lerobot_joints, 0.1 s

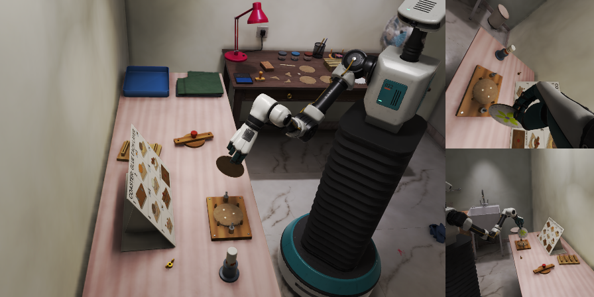R joints 41 12 90 5 -93 -28, 595 -351 239, 3 -38 -93, 95 29 -9, 0, tips 15 41 123, 24 52 125, 6 53 125, -11 43 56, -22 42 51. Torso joints 374. Base. Camera 1497 177 1079, -67 -43 -61, -59 80 8
{"j1.pos": 41.1, "j2.pos": 12.2, "j3.pos": 90.3, "j4.pos": 4.7, "j5.pos": -92.9, "j6.pos": -27.8, "grip.pos": 0, "thumb_x.pos": 14.8, "thumb_y.pos": 41.2, "thumb_z.pos": 123.4, "index_x.pos": 24.3, "index_y.pos": 52.3, "index_z.pos": 124.9, "middle_x.pos": 5.8, "middle_y.pos": 52.6, "middle_z.pos": 124.8, "ring_x.pos": -10.6, "ring_y.pos": 43.2, "ring_z.pos": 55.6, "little_x.pos": -22.0, "little_y.pos": 41.8, "little_z.pos": 50.8, "t1.pos": 373.8, "forward.pos": 0.0, "left.pos": 0.0, "turn_left.pos": 0.0}

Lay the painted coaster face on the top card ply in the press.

{"j1.pos": 41.7, "j2.pos": 10.4, "j3.pos": 88.6, "j4.pos": 3.9, "j5.pos": -93.2, "j6.pos": -38.3, "grip.pos": 0, "thumb_x.pos": 18.9, "thumb_y.pos": 79.4, "thumb_z.pos": 100.4, "index_x.pos": 18.5, "index_y.pos": 32.6, "index_z.pos": 114.1, "middle_x.pos": 4.6, "middle_y.pos": 31.5, "middle_z.pos": 110.8, "ring_x.pos": -10.8, "ring_y.pos": 43.6, "ring_z.pos": 55.3, "little_x.pos": -21.4, "little_y.pos": 41.3, "little_z.pos": 51.7, "t1.pos": 373.8, "forward.pos": 0.0, "left.pos": 0.0, "turn_left.pos": 0.0}
